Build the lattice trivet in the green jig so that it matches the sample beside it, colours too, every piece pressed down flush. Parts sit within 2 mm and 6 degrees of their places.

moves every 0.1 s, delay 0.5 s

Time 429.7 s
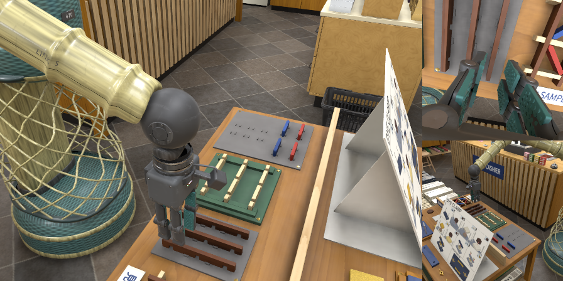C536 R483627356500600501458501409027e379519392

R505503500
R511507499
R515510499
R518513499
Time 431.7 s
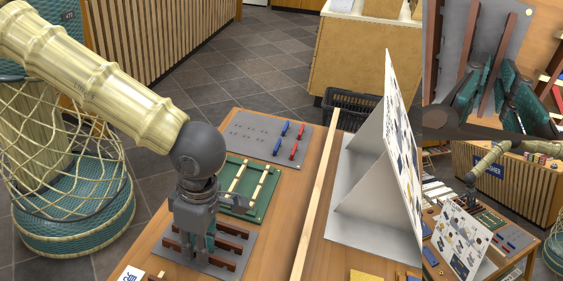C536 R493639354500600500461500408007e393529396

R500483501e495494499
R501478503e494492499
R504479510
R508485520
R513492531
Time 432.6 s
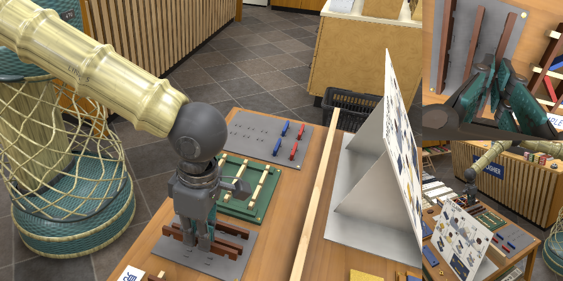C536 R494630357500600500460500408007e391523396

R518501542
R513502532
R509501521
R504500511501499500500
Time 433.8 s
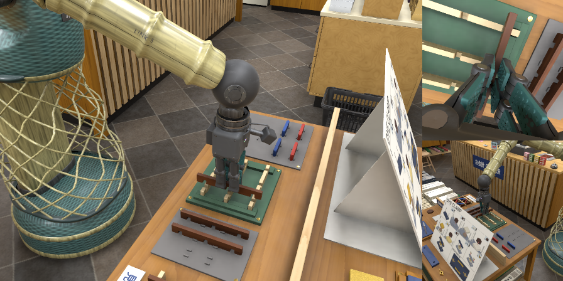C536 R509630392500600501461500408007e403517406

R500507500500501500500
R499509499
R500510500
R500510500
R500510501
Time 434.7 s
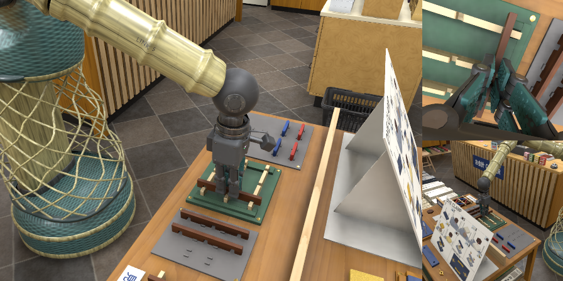C536 R509636391499600501460500408007e405519406

R500501500500500500511
hold
hold
hold
hold
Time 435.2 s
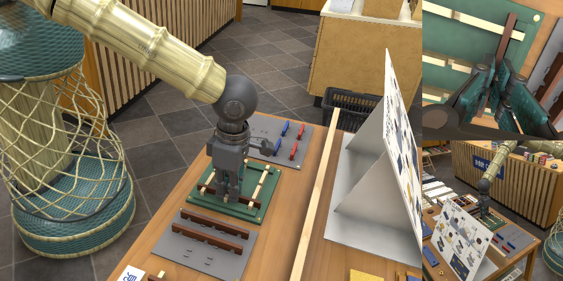C536 R509637391500600501460500408007e406520406

hold
R500497501
R499491500
R498483498e492493497
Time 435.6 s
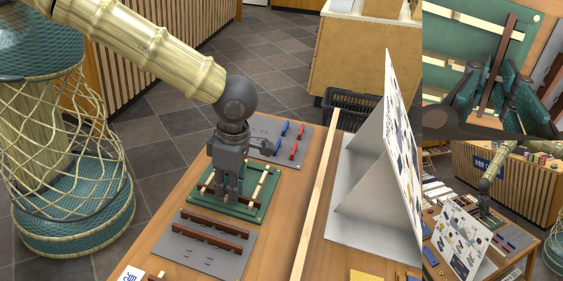C536 R509637391500600501460500408018e406521406

R495479494500500500510e489493495
R488484485
R482493475
R477499466
R473503461e476507483
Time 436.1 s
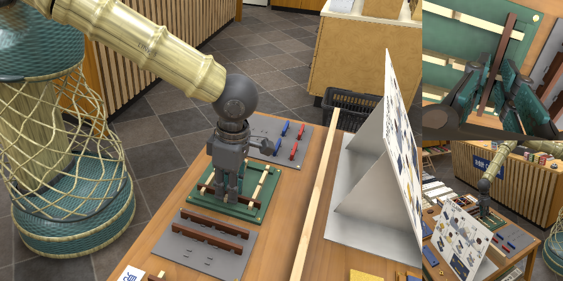C536 R509635391500600501460500408018e404519406

R473503463
R477503469
R485501480499499500500
R491500488
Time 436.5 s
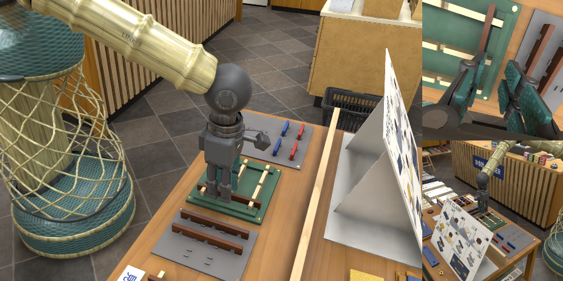C536 R502630381500600501460501408028e397517402

R497499495
hold
hold
hold
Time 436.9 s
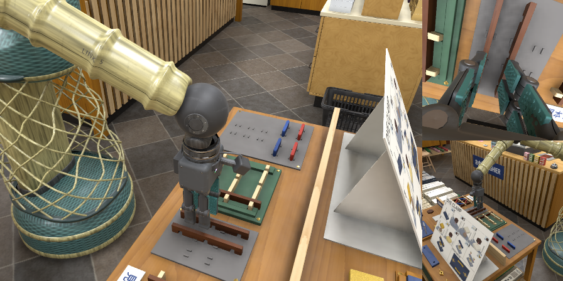C536 R492631368500600501461501408028e388520396

R504502499
R508505497
R512512496
R514516495500501500500
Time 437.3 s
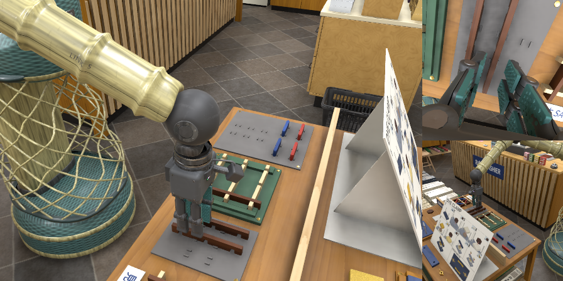C536 R491632365500600500461500408028e388520396

R509514497
R504508499
R501503500
hold
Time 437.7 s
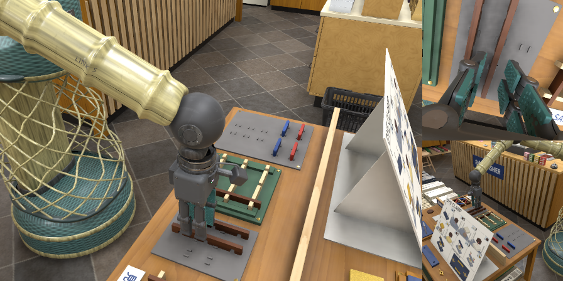C536 R494634364500600500461500408028e392523397

R500499501
R499499501500500500472e497503497
Re498502498
hold
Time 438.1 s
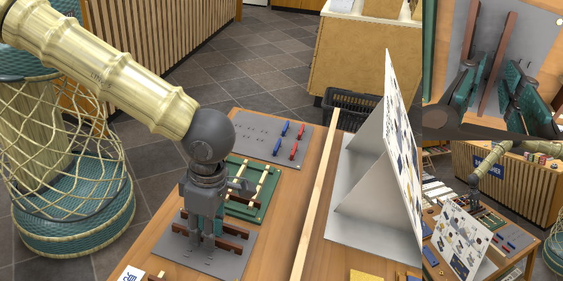C536 R497639363500600501460500408028e396526398

hold
hold
hold
hold
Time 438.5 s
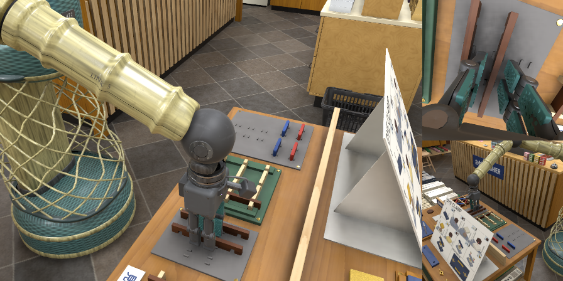C536 R497639363500600501460500408010e395527397

R500495501
R500490501
R500483501
R501478503
R504480510
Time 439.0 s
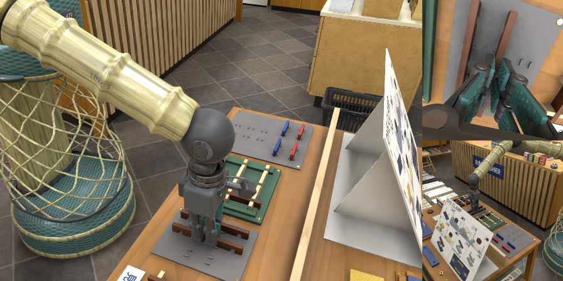C536 R497639363500600501460500408007e395527397

R508484519e503491504
R513492531e507492507
R517498540e513492510
R520501546e517492513
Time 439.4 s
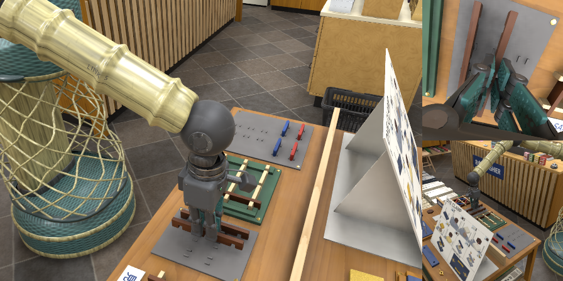C536 R497632363500600501460500408007e394523398

R521501548e519492515
R520503548e520494516
R519502545e519495515
R515502539
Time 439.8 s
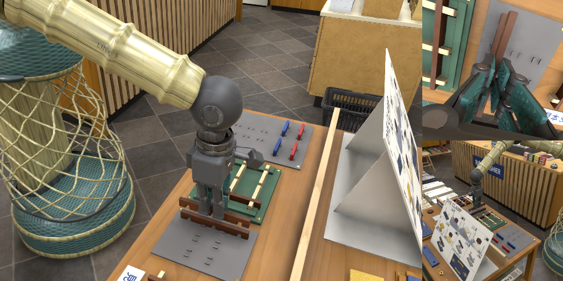C536 R503629378500600500460500408007e397519401

R512501529
R507500517
R504499508
hold
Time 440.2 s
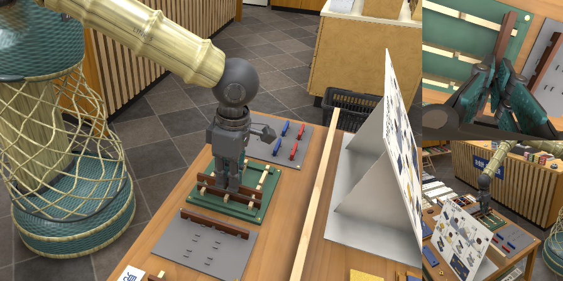C536 R511630396499600500460500408007e405516408

hold
hold
R500500501
hold
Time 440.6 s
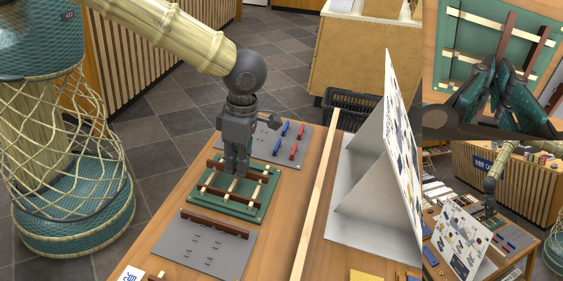C536 R514630404500600500460500408007e409515411

R500502500
R500504500
R500507500
R499509500
R499510500
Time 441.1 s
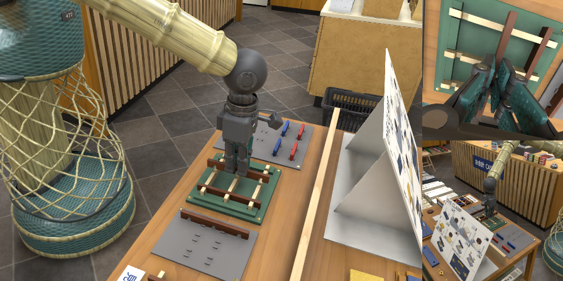C536 R514630405500600501460500408007e409515411

R500510500500499500500
R500510500
R500511501e502509498
R500512501
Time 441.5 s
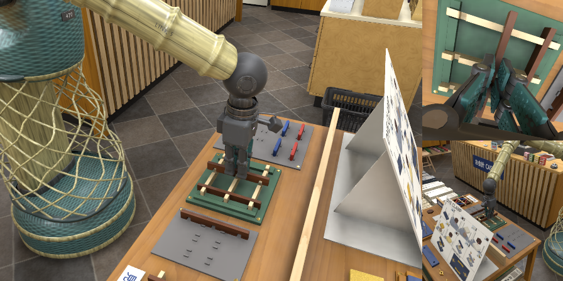C536 R514633404500600501460500408007e410516411

hold
R499513500
hold
hold
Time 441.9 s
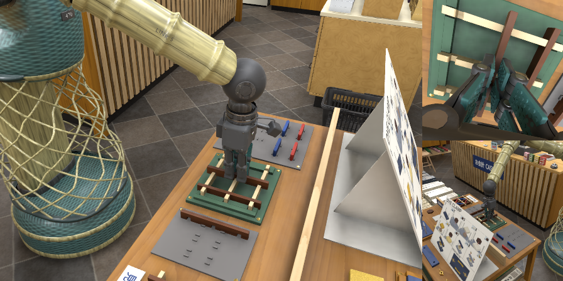C536 R514635404500600500461500408007e410518411

R500511501
R500508501
R500503501
R499497501
R500491501
R500486500
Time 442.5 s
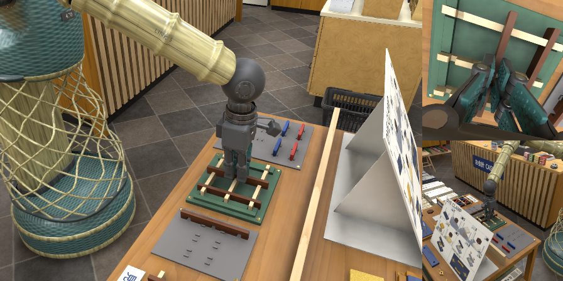C536 R514635404501600500461500408007e410518411

R500489501
R500494501
hold
R500498500
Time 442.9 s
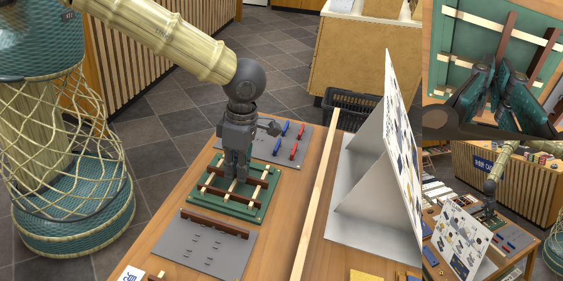C536 R514634404500600501461500408007e410517411

hold
hold
hold
R500502500
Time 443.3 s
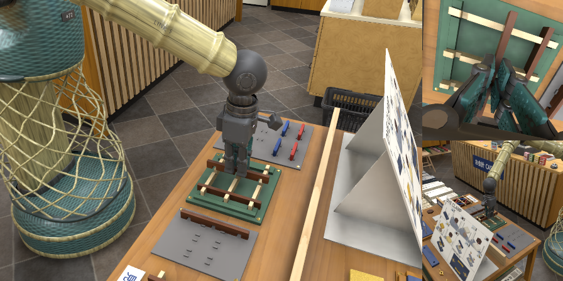C536 R514630404500600501461500408007e409515411

R500504500
R500507501
R500509501
R500511500
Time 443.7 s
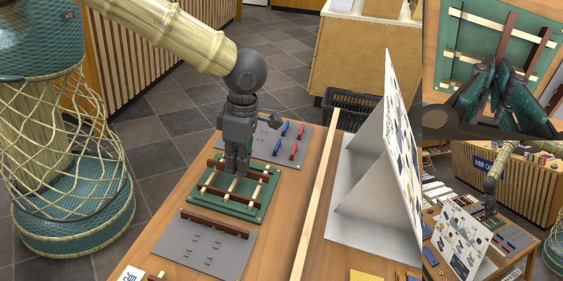C536 R514630404500600501461500408007e409515411

R500511500e502508498
R500510501e502508498
R500508501
R500506501
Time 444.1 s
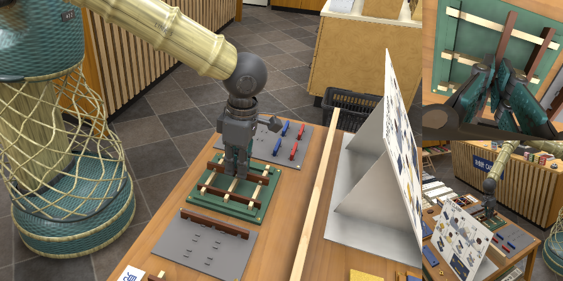C536 R514633404500600501461500408007e410516412

R500504500500500500500
R500504500
hold
hold
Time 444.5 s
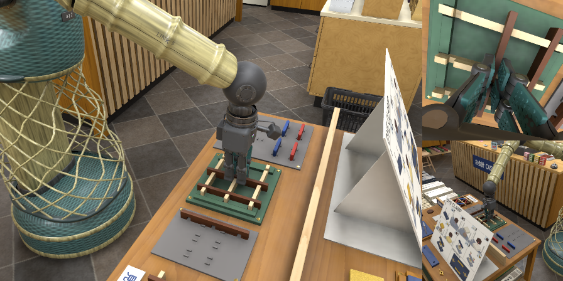C536 R514637404499600501461500408007e411519411

R500504500500500500511
hold
hold
hold
hold
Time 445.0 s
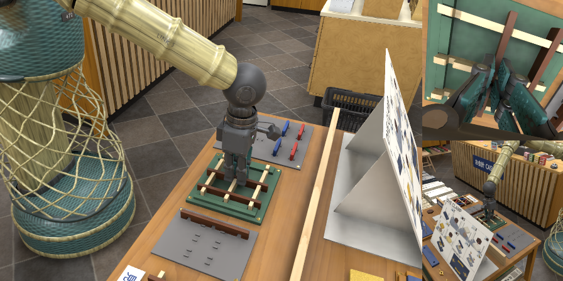C536 R514637404499600501461500408007e411519411

R500499501
hold
hold
hold
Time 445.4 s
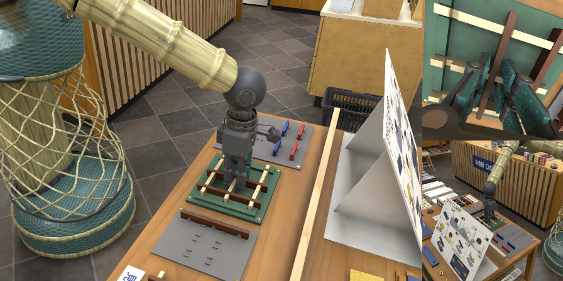C536 R514638404499600501461500408018e411520411

R500494501
R500489500
R498483498
R495480493500500500510
R489485484
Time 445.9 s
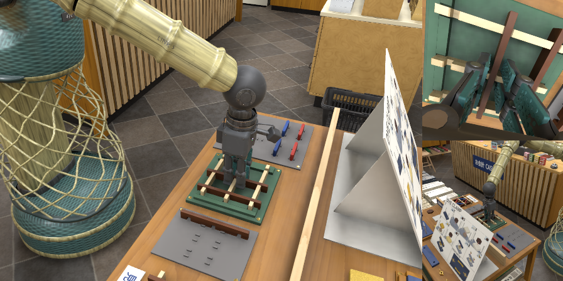C536 R514638404499600501461500408018e411519411

R482493475e482498487
R477499465e477503482
R473502459e475505481
R473503460e477505483
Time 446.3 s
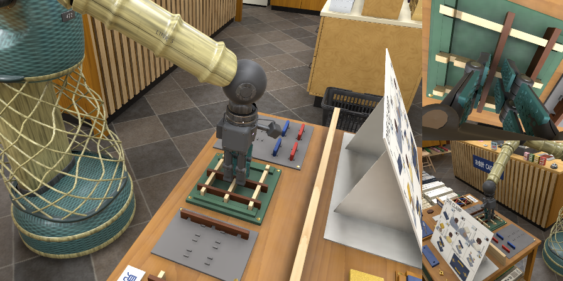C536 R514633403500600501461501408018e409516411

R475502463e477505484
R481501471e484504489
R487501481e489503493
R493501491499500500500
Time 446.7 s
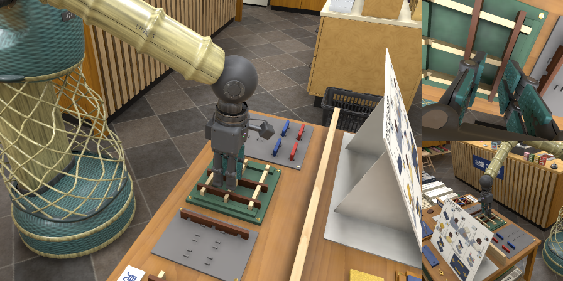C536 R506630391500600501461501408028e399516404

R498500497
hold
R500499501
hold
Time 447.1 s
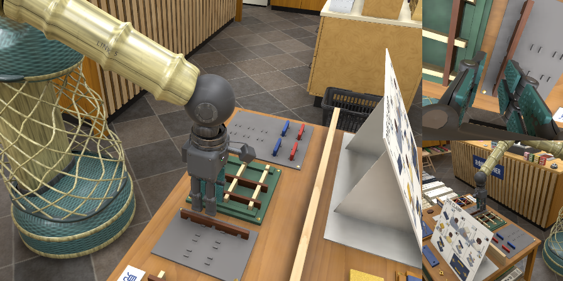C536 R496631376500600501461501408028e392518398

hold
R504501500
R509505498
R513512496
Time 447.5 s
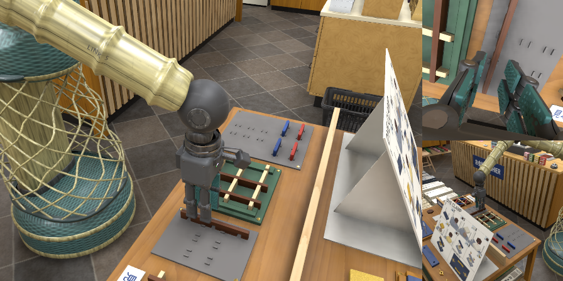C536 R495632374500600500461500408028e391518398

R514516494
R509513496
R504508499
R501503501
hold
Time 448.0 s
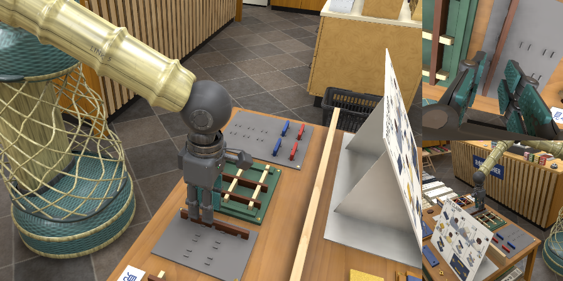C536 R497633374500600500461500408028e395521399

hold
R500499500500500500472
hold
hold
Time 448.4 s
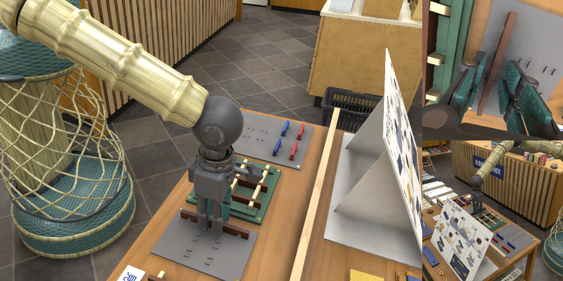C536 R501639372499600501461500408028e398525400

hold
hold
hold
hold
hold
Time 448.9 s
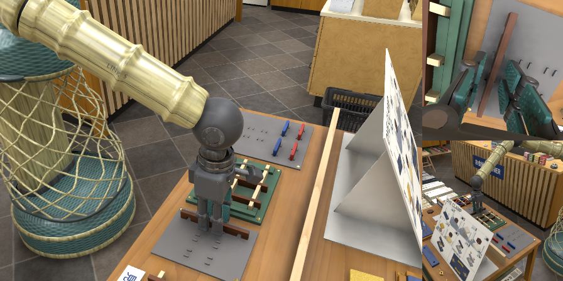C536 R501639372500600501461500408028e398525400

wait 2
R500496501
R500491501
R500483502
R500478504e494490500
R504479510e497490502
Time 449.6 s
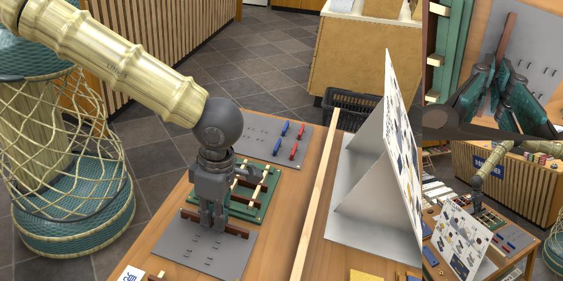C536 R501638372500600501461500408007e398524400

R508485518e502491505
R513493530
R517498540
R520500546
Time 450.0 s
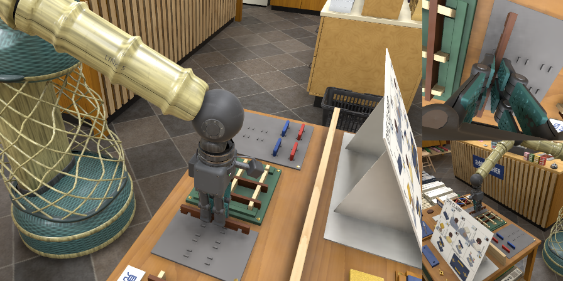C536 R501632373500600500461500408007e397521400

R521501549e520495516
R521502549e520497516
R520503547e521497517
R518502543e519496517
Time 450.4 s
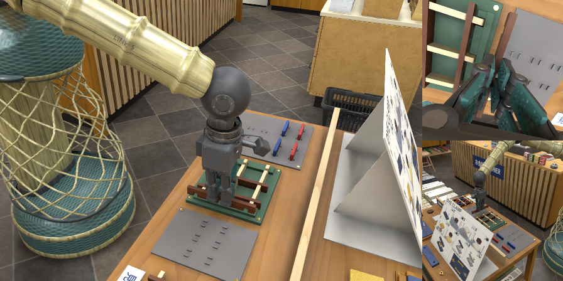C536 R506629385500600500461500408007e400517404

R515501537e516498514
R511500525
R506500514
R502501506
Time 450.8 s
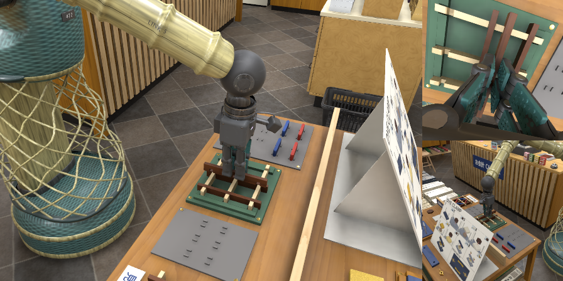C536 R515630405499600500461500408007e409515412

hold
hold
hold
R500501500
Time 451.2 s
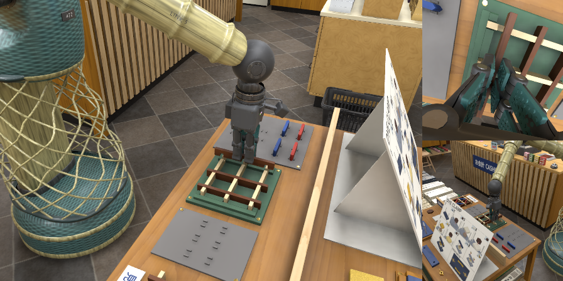C536 R520630417500600500461500408007e415514417

R500503500
R500507500
R500509500
R500510500
R500510500
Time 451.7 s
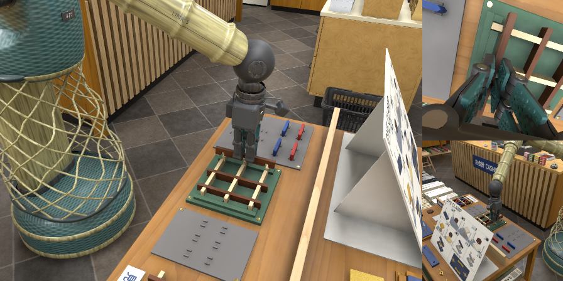C536 R520630417500600501461500408007e415514417

R500510500
R500508501
R500505501
hold
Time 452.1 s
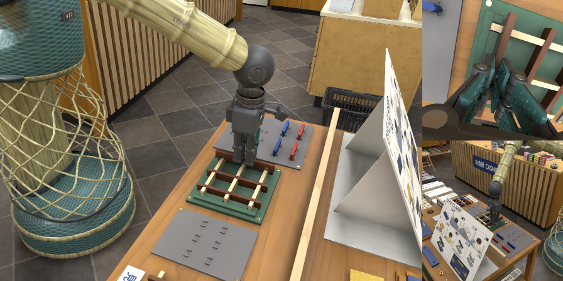C536 R520634417499600501461500408007e416516417

hold
R500502500500500500511
hold
hold
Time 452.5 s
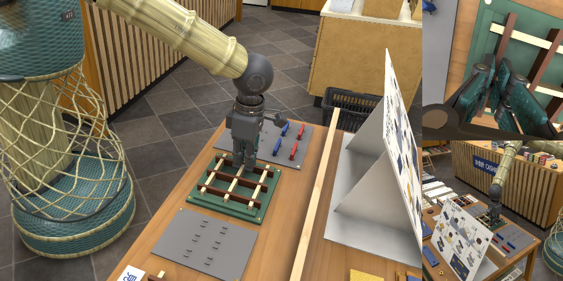C536 R520637417499600501461500408007e417517417

hold
R500501501
hold
hold
R500496501
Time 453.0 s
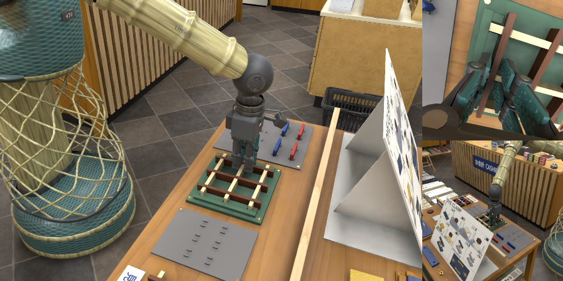C536 R520637417500600501461500408018e417518417

R500491501
R501483502500501500500
R502478504500503499510e495489501
R505482507499507498500e498490503
R508492510498511498500
R512497514498514497500
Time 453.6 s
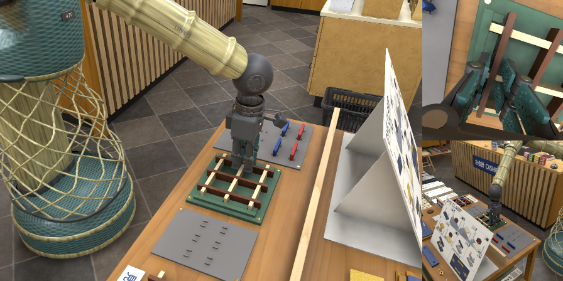C536 R520636417500600501461500408018e417517417

R514499518498517497500
R513499519497518496500
R513500518497518496500
R514500518497518497500
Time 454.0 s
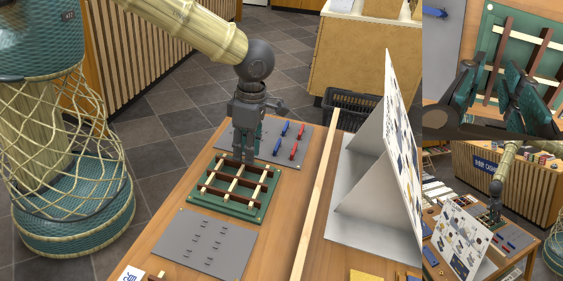C536 R521629419502600500454500411028e416512419

R514499517497518497500e517493524
R514499518496519497500e516493526
R514499518496519497500
R513500518496518498500
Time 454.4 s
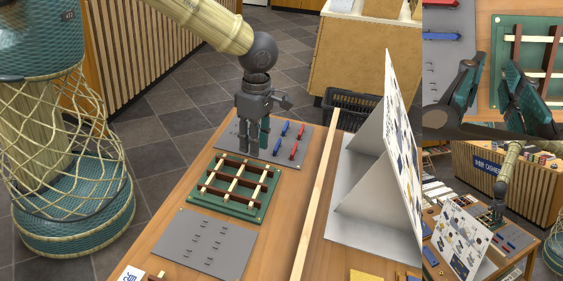C536 R528629427506600494431500428028e422508428

R513500518496518498500
R513500518496518498500
R514500518495518498500
R513500518495518499500
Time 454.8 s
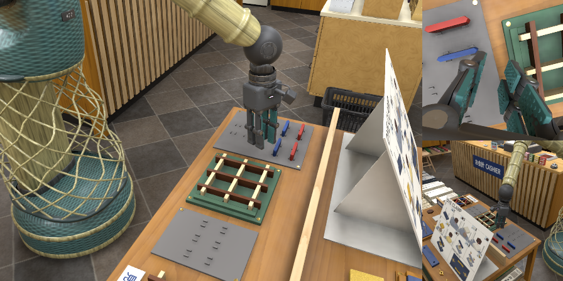C536 R533629434508599488415500447028e430505440

R513500518495518499500e518507531
R513500518496518500500e516509529
R513500517496518500500e517511530
R514499518495518500500e517514530
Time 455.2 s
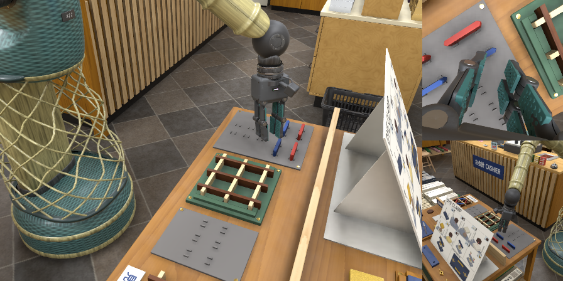C536 R539629441506598480404501473028e438503455

R513500518495518500500
R512500517496517501500
R512500516496516501500
R510500514496514501500
